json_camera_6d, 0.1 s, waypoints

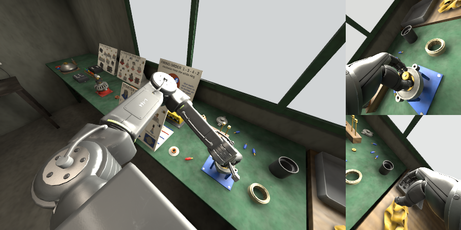R 531 277 269, 0 71 70, 50 -61 62, 31, tips 13 17 105, 20 61 105, 5 61 105, -9 34 55, -18 32 50. L 254 222 520, 0 71 70, -92 28 -28, 25, tips 13 -21 104, 20 -58 105, 5 -58 105, -8 -34 52, -18 -33 47. Base. Camera 660, 0 -71 -70
{"right": {"position": [0.531, 0.277, 0.269], "rotation": [-0.868, -0.350, 0.352, 0.496, -0.608, 0.619], "gripper": 0.031, "thumb": [0.013, 0.017, 0.105], "index": [0.020, 0.061, 0.105], "middle": [0.005, 0.061, 0.105], "ring": [-0.009, 0.034, 0.055], "little": [-0.018, 0.032, 0.050]}, "left": {"position": [0.254, 0.222, 0.520], "rotation": [0.398, 0.644, -0.653, -0.917, 0.283, -0.280], "gripper": 0.025, "thumb": [0.013, -0.021, 0.104], "index": [0.020, -0.058, 0.105], "middle": [0.005, -0.058, 0.105], "ring": [-0.008, -0.034, 0.052], "little": [-0.018, -0.033, 0.047]}, "base": [0.000, 0.000, 0.000]}

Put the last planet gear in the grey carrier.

{"right": {"position": [0.532, 0.277, 0.269], "rotation": [-0.868, -0.349, 0.352, 0.496, -0.608, 0.620], "gripper": 0.030, "thumb": [0.013, 0.018, 0.105], "index": [0.021, 0.061, 0.105], "middle": [0.005, 0.062, 0.105], "ring": [-0.009, 0.034, 0.055], "little": [-0.018, 0.032, 0.049]}, "left": {"position": [0.254, 0.203, 0.501], "rotation": [0.398, 0.644, -0.653, -0.917, 0.283, -0.280], "gripper": 0.024, "thumb": [0.013, -0.021, 0.104], "index": [0.020, -0.058, 0.105], "middle": [0.005, -0.058, 0.105], "ring": [-0.008, -0.034, 0.053], "little": [-0.017, -0.033, 0.049]}, "base": [0.000, 0.001, 0.000]}
